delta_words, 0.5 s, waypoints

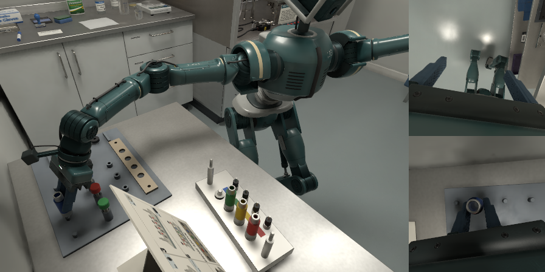R -333 530 377, -31 89 -33, -74 0 68, 25. L 642 316 661, 0 100 0, -94 0 -35, 110. Base. Camera 606, 2 63 77, 100 -3 0

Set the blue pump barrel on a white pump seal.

R right 89 up 63 away 15 ccw 15 close 25 L right 0 B500500500
